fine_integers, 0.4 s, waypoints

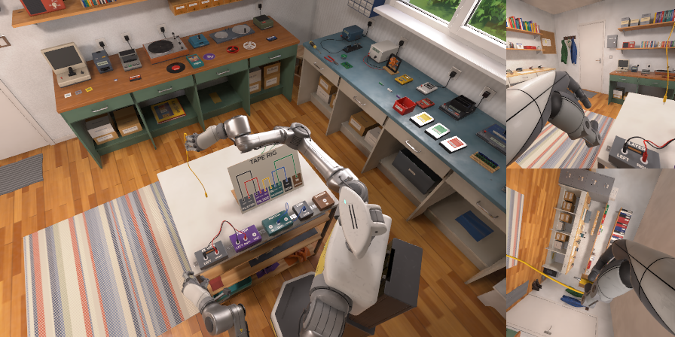R 788 -141 569, 92 -10 -37, 13 99 5, 0, tips 18 40 122, 19 61 122, 7 48 68, -12 46 60. L 565 252 249, 39 -59 -71, -92 -16 -37, 14, tips 16 -29 122, 17 -73 124, 7 -47 80, -11 -44 71. Base. Camera 195 457 1408, 27 -55 -79, -90 -43 -2
78793,-14091,56884,1596,19407,-397,0,1785,3968,12241,1915,6081,12245,681,4832,6798,-1159,4627,5995,56501,25163,24906,19796,-19210,11137,1439,1616,-2922,12225,1746,-7274,12394,705,-4689,7977,-1077,-4367,7118,0,0,0

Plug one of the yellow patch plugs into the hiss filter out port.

78835,-14040,56870,1610,19474,-383,31,1795,4533,12045,2026,5421,11892,679,4837,6795,-1162,4630,5988,56534,25203,24882,19798,-19215,11135,1375,1607,-2885,12209,1745,-7247,12370,703,-4703,7911,-1075,-4368,7091,-7,-23,3
